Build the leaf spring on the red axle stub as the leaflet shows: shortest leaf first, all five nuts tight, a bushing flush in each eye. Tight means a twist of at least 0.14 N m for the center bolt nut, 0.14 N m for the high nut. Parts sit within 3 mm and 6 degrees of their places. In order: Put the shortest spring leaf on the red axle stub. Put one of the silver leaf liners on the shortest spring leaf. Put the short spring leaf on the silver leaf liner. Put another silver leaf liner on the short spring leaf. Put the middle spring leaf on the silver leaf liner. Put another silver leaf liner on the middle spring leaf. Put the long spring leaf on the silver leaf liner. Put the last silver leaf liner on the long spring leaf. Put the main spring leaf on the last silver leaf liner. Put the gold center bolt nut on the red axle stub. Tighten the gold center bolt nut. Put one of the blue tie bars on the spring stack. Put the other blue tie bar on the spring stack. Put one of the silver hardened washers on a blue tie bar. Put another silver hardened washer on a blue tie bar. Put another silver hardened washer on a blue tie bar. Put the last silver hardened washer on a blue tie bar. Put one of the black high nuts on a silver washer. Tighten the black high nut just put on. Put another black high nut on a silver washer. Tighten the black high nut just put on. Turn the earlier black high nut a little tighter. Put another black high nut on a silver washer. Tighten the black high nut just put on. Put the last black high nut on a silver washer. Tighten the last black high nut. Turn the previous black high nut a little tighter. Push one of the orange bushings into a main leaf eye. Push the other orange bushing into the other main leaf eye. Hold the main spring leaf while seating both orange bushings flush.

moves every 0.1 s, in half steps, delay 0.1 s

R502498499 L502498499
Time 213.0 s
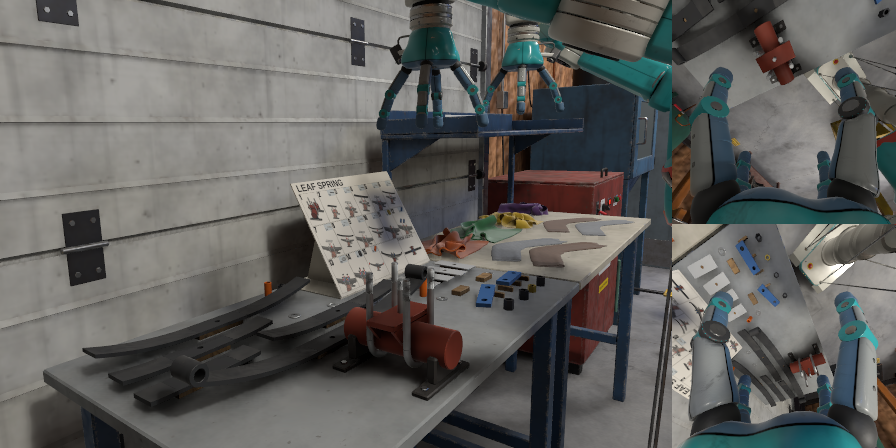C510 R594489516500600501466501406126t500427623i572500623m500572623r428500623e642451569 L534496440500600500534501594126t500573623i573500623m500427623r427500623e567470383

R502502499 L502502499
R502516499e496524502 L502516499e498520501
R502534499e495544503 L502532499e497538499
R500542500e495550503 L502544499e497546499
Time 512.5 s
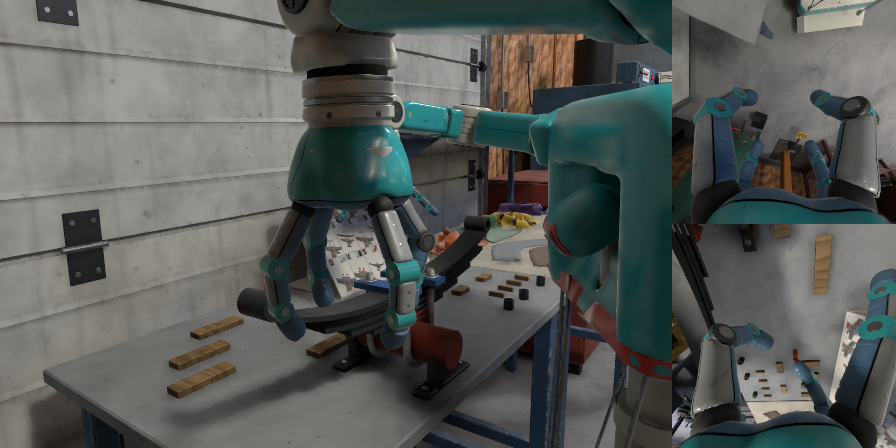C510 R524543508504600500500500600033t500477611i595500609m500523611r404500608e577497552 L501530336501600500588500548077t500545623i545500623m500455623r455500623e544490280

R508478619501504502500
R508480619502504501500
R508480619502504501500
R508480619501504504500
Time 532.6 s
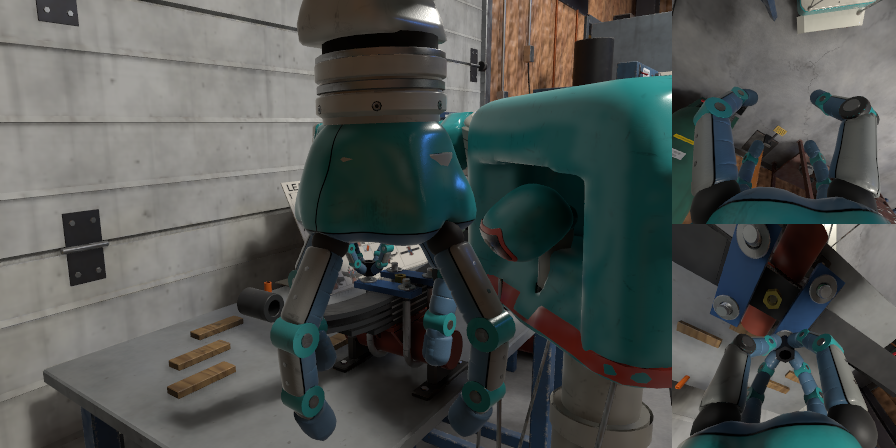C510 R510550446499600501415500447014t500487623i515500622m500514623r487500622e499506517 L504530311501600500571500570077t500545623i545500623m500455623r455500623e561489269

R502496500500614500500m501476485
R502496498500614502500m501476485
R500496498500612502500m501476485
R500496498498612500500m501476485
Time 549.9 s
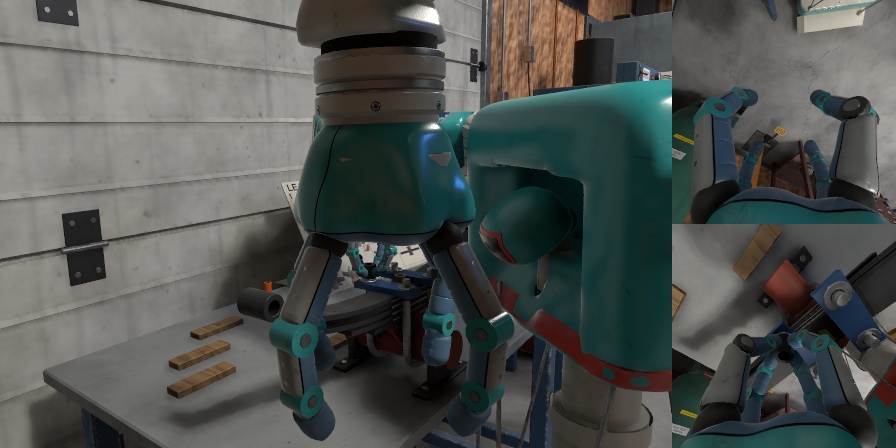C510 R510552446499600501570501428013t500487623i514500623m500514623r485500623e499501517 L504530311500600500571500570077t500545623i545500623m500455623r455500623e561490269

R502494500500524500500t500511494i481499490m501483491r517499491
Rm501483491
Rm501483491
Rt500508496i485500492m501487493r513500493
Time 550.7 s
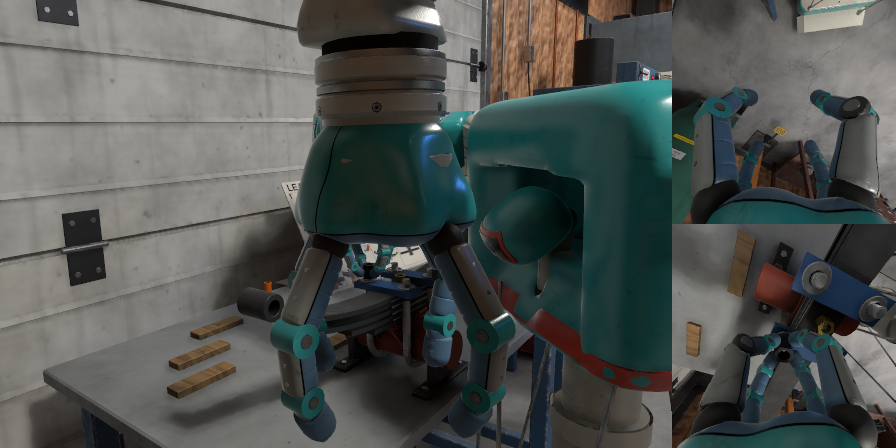C510 R510552446500600501556501417018t500485623i517500624m500516624r483500624e499500517 L504530311501600500571500570077t500545623i545500623m500455623r455500623e561490269

R502496500500420500500t500496499i504500499m500504499r496500499e500500500
R502496500500400500500t500495500i505500500m500505500r496500500
R500498500500390502500t500496500i504500500r497500500
R500498500500386502500i502500500m500503500
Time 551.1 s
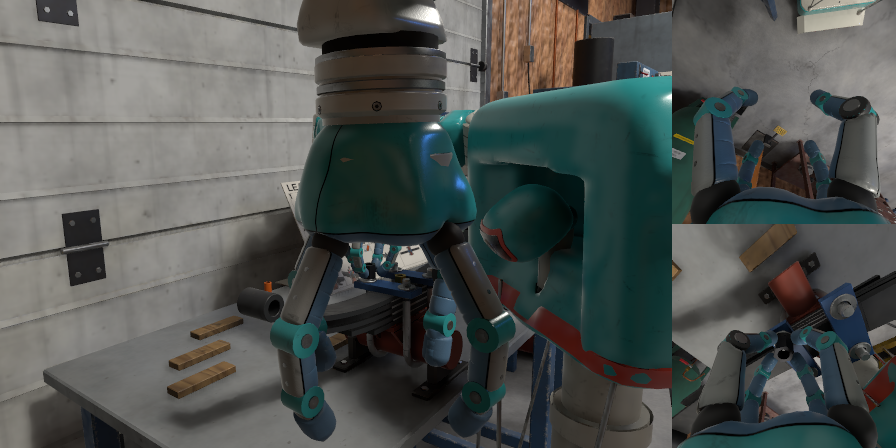C510 R510552446499600501596501473027t500480623i521500624m500520623r479500623e499501517 L504530311501600500571500570077t500545623i545500623m500455623r455500623e561490269

R502496500500386500500
R502496500500388500500t500499500
R502496502500386500500e502500502
R502496502500386500500
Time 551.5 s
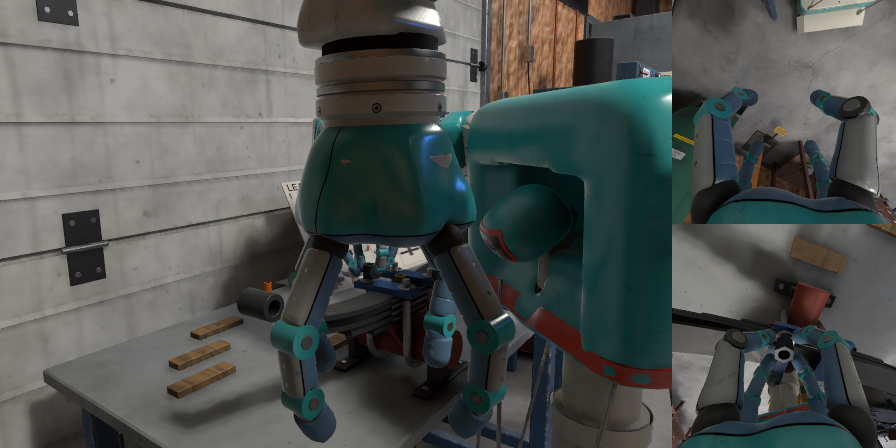C510 R510552446500600501588500547030t500479623i522500623m500522623r479500623e499503517 L504530311501600500571500570077t500545623i545500623m500455623r455500623e561490269

R502498500500386500500
R502498500500386500500
R500496500500388502500
R500496500500388502500
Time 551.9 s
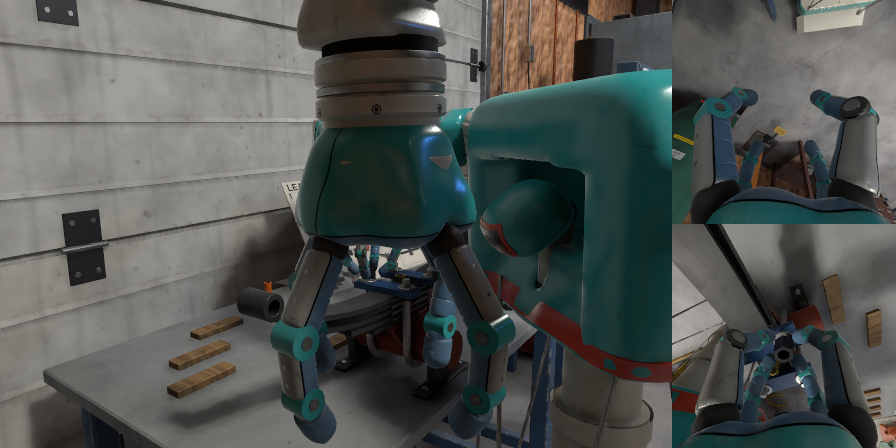C510 R510552446499600501511499599030t500478623i522500623m500522623r479500623e499504517 L504531311501600500571500570077t500545623i545500623m500455623r455500623e561488269

R502496500500386500500
R502496500500386500500
R502496500500388500500
R502496500502386500500
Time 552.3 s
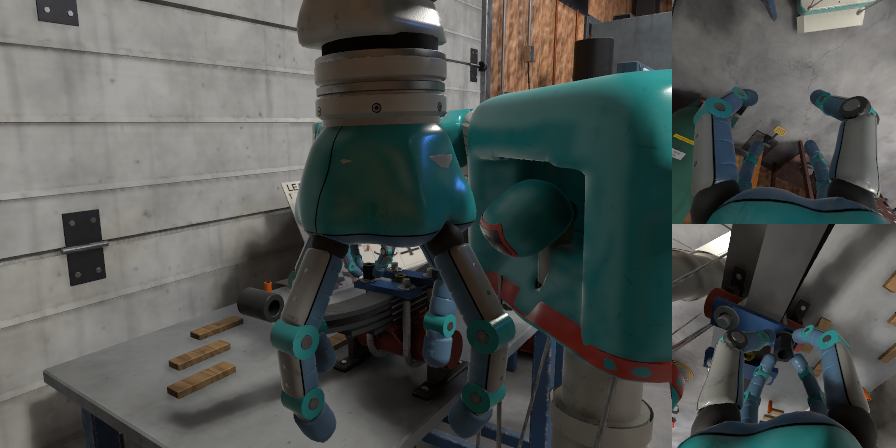C510 R510551446499600500440499580030t500478623i522500623m500522623r479500623e499505517 L504530311501600500571500570077t500545623i545500623m500455623r455500623e561488269

R502498500502386500500
R500498500500386500500
R500496500500386500500
R500496500500386500500
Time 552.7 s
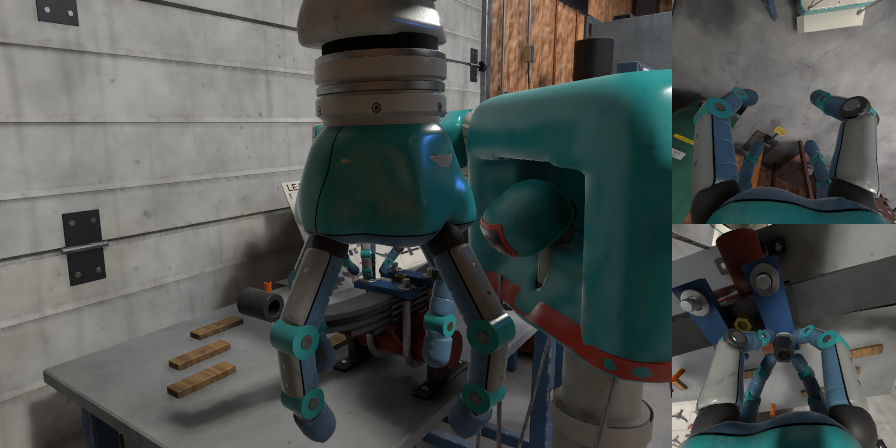C510 R510552446499600501400499505030t500478623i522500623m500522623r479500623e499506517 L504530311501600500571500570077t500545623i545500623m500455623r455500623e561488269

R502496500500386500500
R502496502500388500500
R502496502502388500500
R502498500502386500500
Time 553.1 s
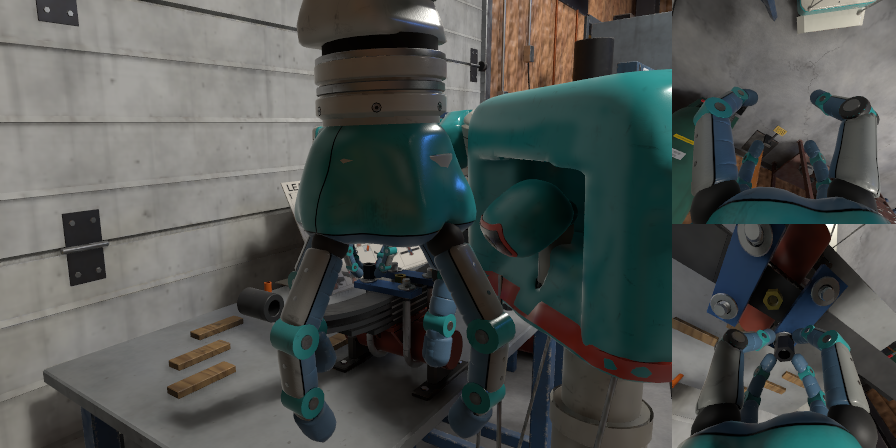C510 R510551446499600501431500428030t500478623i522500623m500522623r479500623e499507517 L504530311501600500571500570077t500545623i545500623m500455623r455500623e561488269

R502498498500386500500
R502496500500396500500
R502496500500434500500
R502496500500476500500
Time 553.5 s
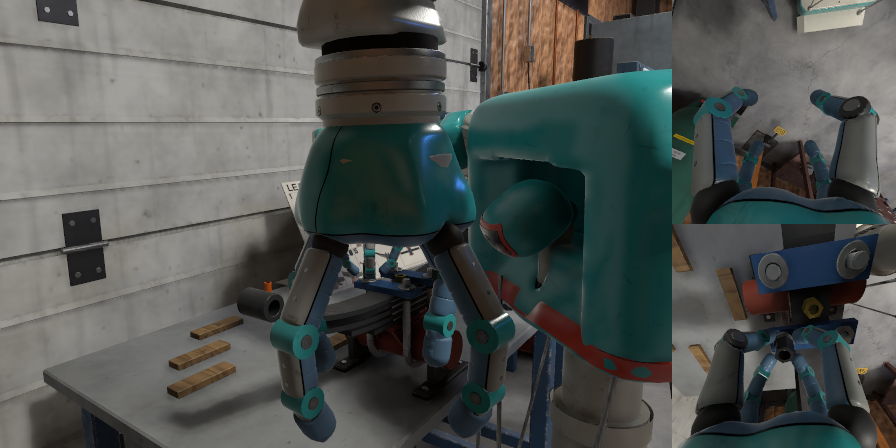C510 R510551446499600501503501400030t500478623i522500623m500522623r479500623e499508516 L504530311501600500571500570077t500545623i545500623m500455623r455500623e561488269

hold
hold
R500496500500504500500t500504500i495500500m500496500r505500500
R500496500500506500500t500505500i494500500m500495500
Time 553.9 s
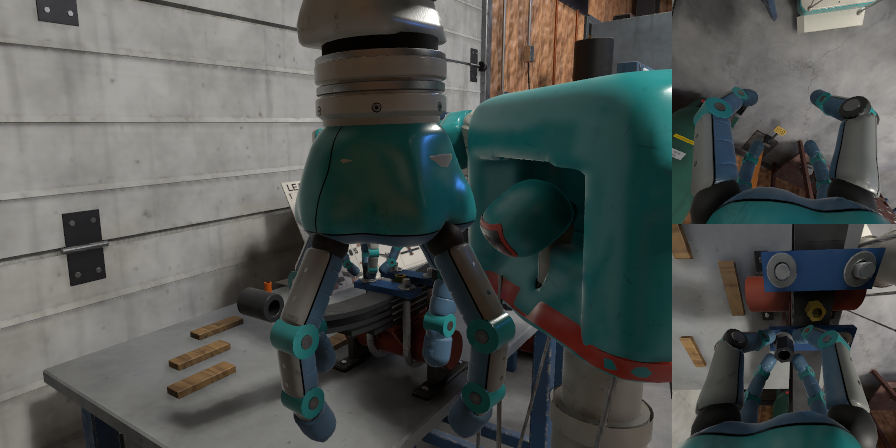C510 R510551446499600501508501400030t500478623i522500623m500522623r479500623e499508516 L504530311501600500571500570077t500545623i545500623m500455623r455500623e561488269

R502498500500514500500r506500500
R502498500500530500500t500505500i494500500m500495500r506500500
R502496500500564500500t500505500i494500500m500495500r506500500
R502496500500598500500t500501500i494500500m500497500r506500500
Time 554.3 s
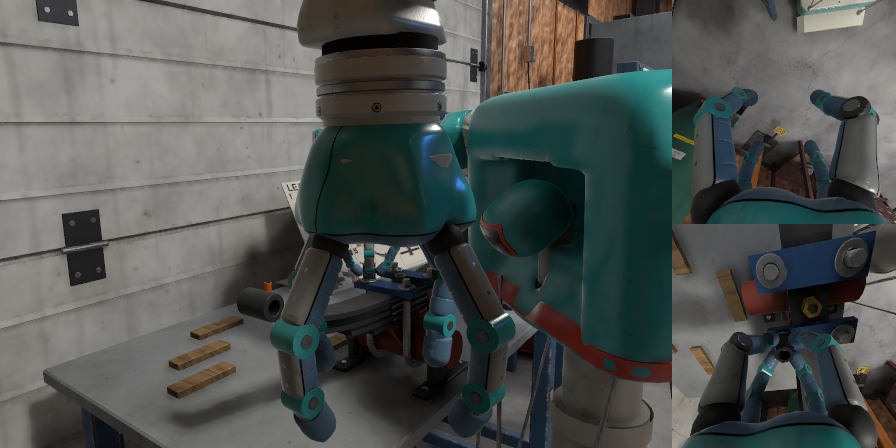C510 R510552446499600501489501401019t500484623i516500624m500517623r485500624e499508516 L504530311501600500571500570077t500545623i545500623m500455623r455500623e561488269

R502496500500614500500t500503498i493500496m500494497r508500496
R502498500500616500500t500510494i484500490m500485491r517500490
R500498500500616500500t500516491i476500484m500477486r524500483
R502496500500616500500i475500483m500477486r525500483
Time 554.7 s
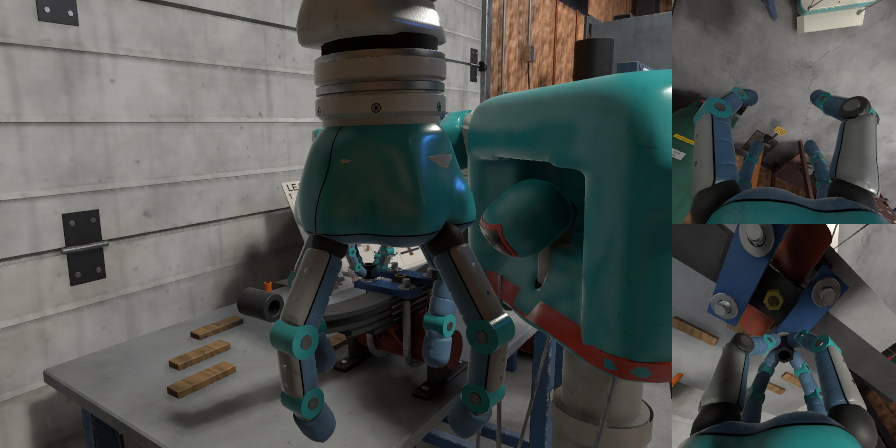C510 R510552446500600501418500443015t500486622i514500623m500514623r486500624e499508516 L504530311501600500571500570077t500545623i545500623m500455623r455500623e561488269

R502496500500618502500m500478487r524500484
R500496500500616502500i476500484e500490502
R500494500498616500500
R500494500498618500500m500479487
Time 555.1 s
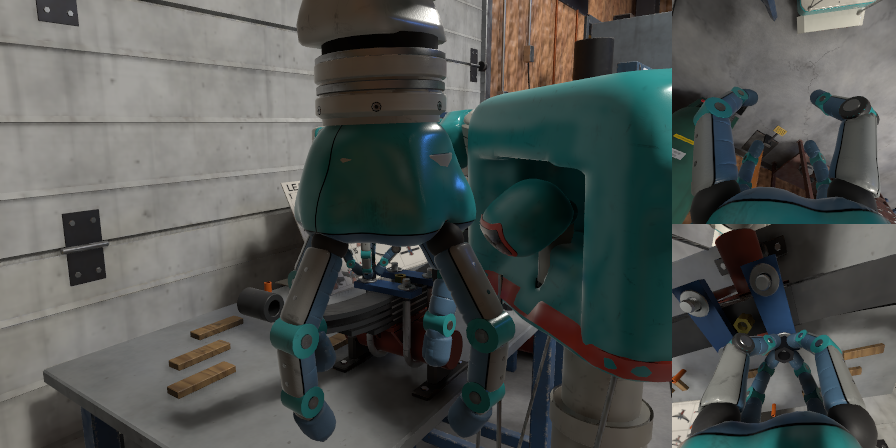C510 R510552446499600501404499528015t500486622i514500623m500514622r487500623e499507516 L504530311501600500571500570077t500545623i545500623m500455623r455500623e561488269

R500496500500618500500
R500496500500616500500
R502494500500616502500
R502494502500616502500
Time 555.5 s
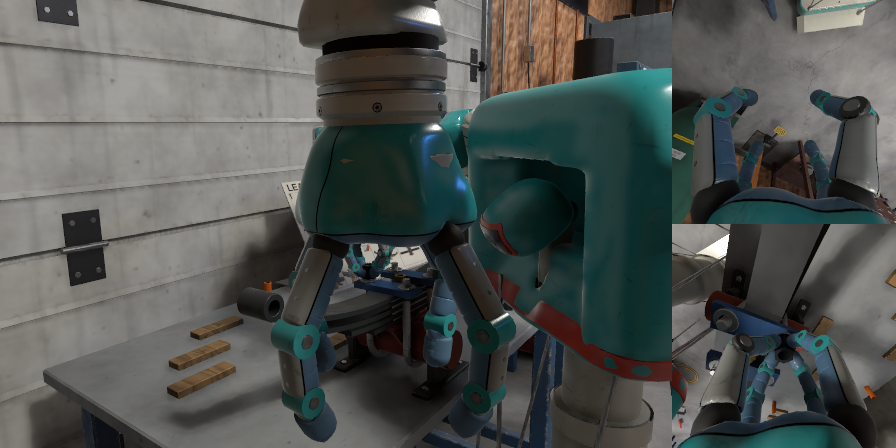C510 R510552446500600501461499592015t500486622i514500623m500514622r487500623e499507517 L504530311501600500571500570077t500545623i545500623m500455623r455500623e561488269

R500496502500616500500e500492502
R500494502500616500500
R500494502500618500500
R502496502500616500500
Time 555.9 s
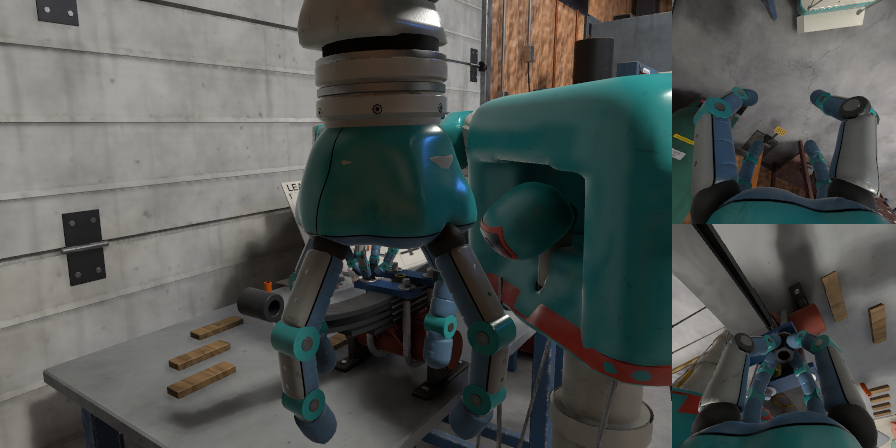C510 R510552446499600501547500588015t500486622i514500623m500514622r486500623e499506517 L504530311501600500571500570077t500545623i545500623m500455623r455500623e561489269

R502494502500616500500
R502494500500616500500
R502494500500616500500
R502494502500616500500
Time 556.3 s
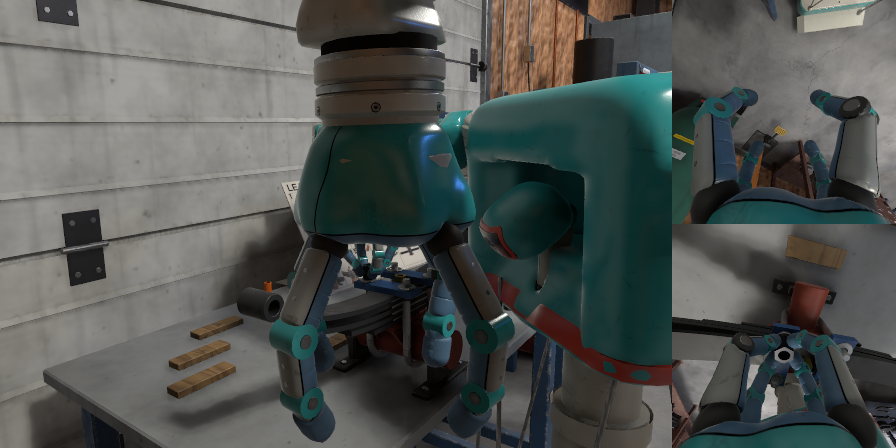C510 R510552446499600500598500519015t500486622i514500623m500514622r487500623e499506517 L504530311501600500571500570077t500545623i545500623m500455623r455500623e561489269

R502494502500616500500
R502494500502616500500e498490498
R502494500500618500500
R502494500500610500500
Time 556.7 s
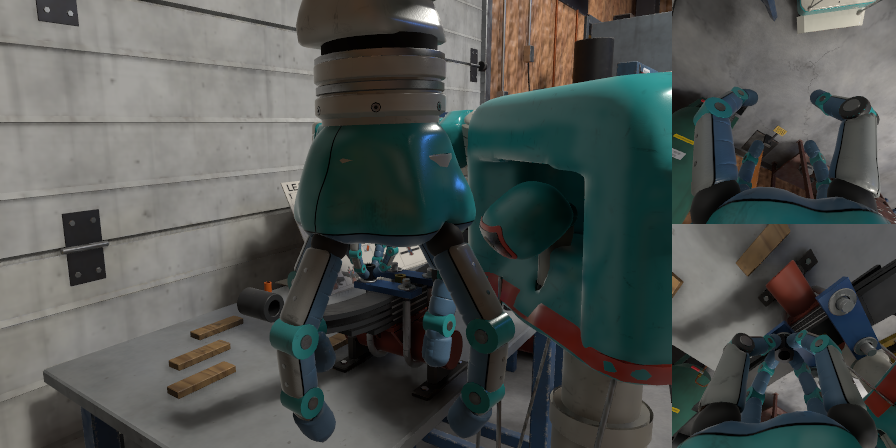C510 R510552446499600501569501428015t500486622i514500623m500514622r487500623e499504517 L504530311501600500571500570077t500545623i545500623m500455623r455500623e561489269

R502494500500568500500
hold
hold
R502494500500500500500
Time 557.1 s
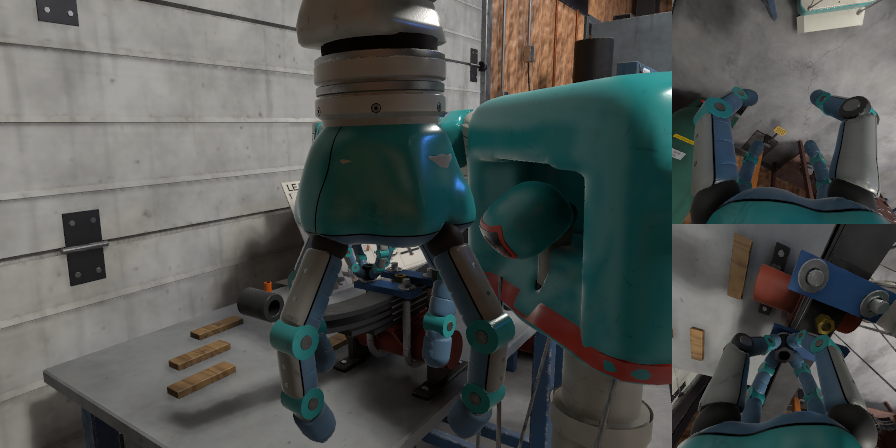C510 R510552446499600501544501410015t500486622i514500623m500514622r487500623e499504517 L504530311501600500571500570077t500545623i545500623m500455623r455500623e561489269

hold
Rt500511494i481500489m500484491r519500488
R502494500500494500500t500504498i493500497m500494497r507500497
R502494500500486500500t500499500i501500500m500501500r499500500
R502494500500468500500t500498500i502500500m500502500r498500500
R502496500500450500500t500497500i503500500m500503500r497500500
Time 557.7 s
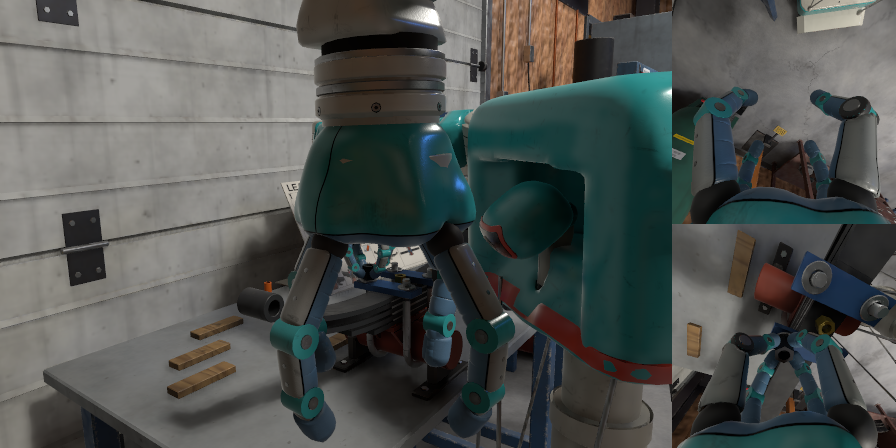C510 R510552446499600501552501414018t500484623i515500624m500516623r485500624e499504517 L504530311501600500571500570077t500545623i545500623m500455623r455500623e561489269

R502496500500426500500t500496500i504500500m500503500r496500500
R502496500500404500500t500495500i505500500m500505500r494500500
R502498500500396500500t500497500m500504500e500500502
R502498502500394500500
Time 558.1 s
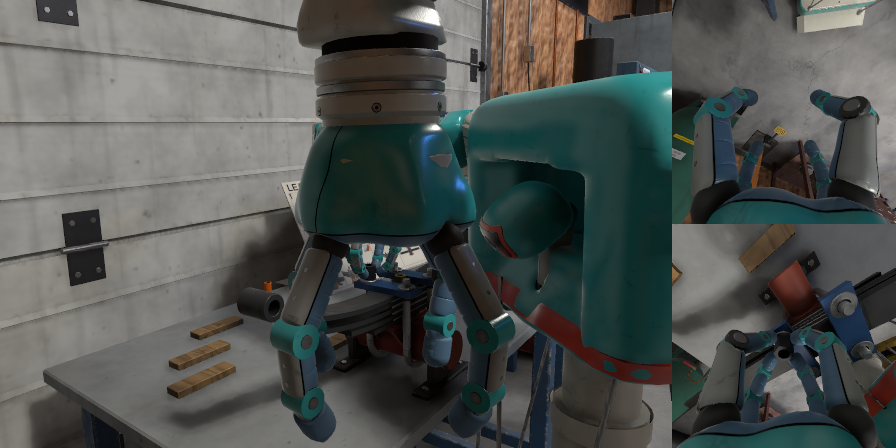C510 R511552446499600501592501460027t500479623i520500624m500520623r480500624e499505517 L504530311501600500571500570077t500545623i545500623m500455623r455500623e561489269

R502496502500392500500
R502496500500392500500
R500498500500394500500
R500498500500392500500t500499500
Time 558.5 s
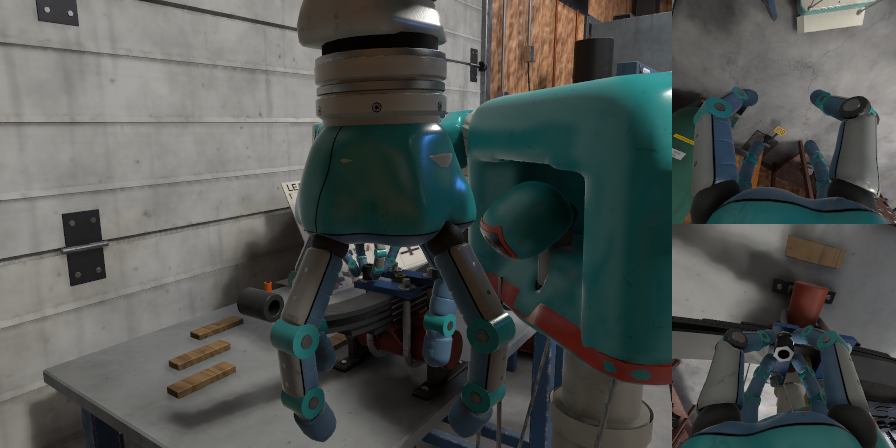C510 R511552446500600501592500540029t500479623i521500624m500522623r478500624e499505517 L504530311501600500571500570077t500545623i545500623m500455623r455500623e561489269

R502496500500394502500e500496500
R502496500500394502500
R502496500500392500500
R502498500500392500500
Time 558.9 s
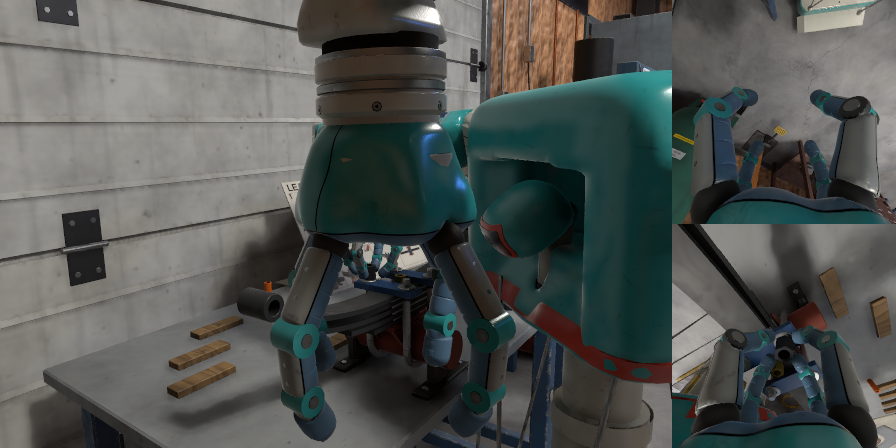C510 R511552446499600501534500594030t500478623i521500624m500522623r478500624e499505517 L504530311501600500571500570077t500545623i545500623m500455623r455500623e561489269

R500496500500394500500
R502496500500400500500
R502496500500438500500
hold
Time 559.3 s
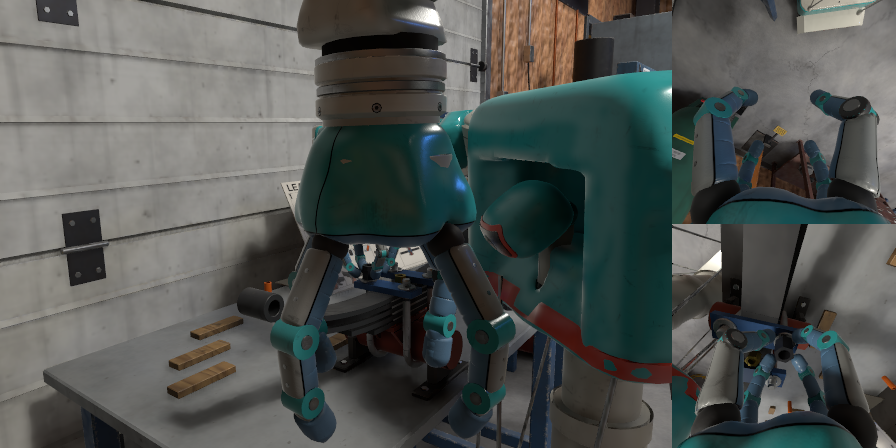C510 R511552446499600501458499591030t500478623i521500624m500522623r478500624e499507517 L504530311501600500571500570077t500545623i545500623m500455623r455500623e561489269

hold
hold
R502496502500502500500t500504500i494500499m500496500r506500499
R502496502500506500500
R502498500500514500500t500504500m500496500r506500499
